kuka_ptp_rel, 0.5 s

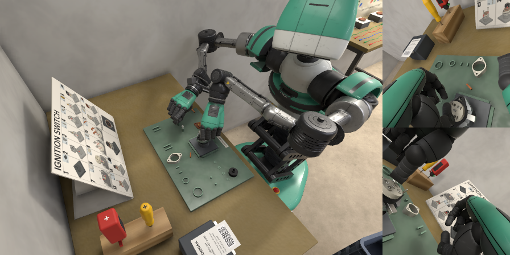R joints 82 66 -71 126 22 -37 49, 598 -120 90, 59 14 -79, 64 51 57, 2, tips 17 34 106, 18 60 108, 6 43 74, -9 40 66, -22 39 59. L joints 118 13 -92 97 69 -110 126, 532 -10 94, 5 -5 -100, -69 -72 0, 0, tips 18 -36 106, 19 -58 108, 7 -44 75, -10 -40 66, -21 -40 60. Torso joints 128. Base. Camera 851 440 745, -34 -58 -74, -87 50 0

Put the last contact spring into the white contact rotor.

R: GRIP(2.5)
L: PTP_REL {A1 2.02, A2 -0.12, A3 -3.32, A4 0.32, A5 2.02, A6 2.81, A7 1.42}
L: GRIP(0.0)
